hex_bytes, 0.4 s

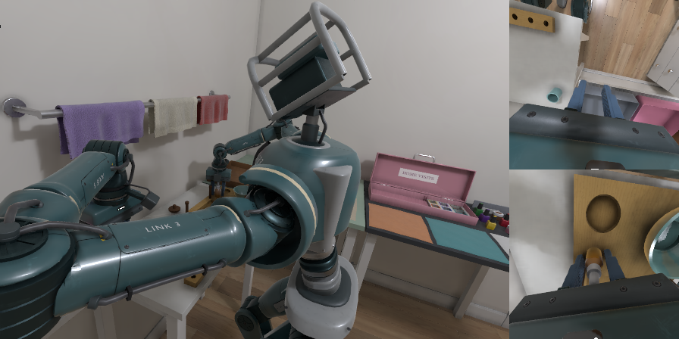R -120 548 1077, 0 100 0, 100 0 -3, 37. L -260 381 444, -1 100 1, -38 0 -93, 30. Base. Camera 586, 4 36 93, 99 -10 0

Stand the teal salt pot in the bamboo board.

8047FF78D8008008009E1800800800800800800BAA800800800
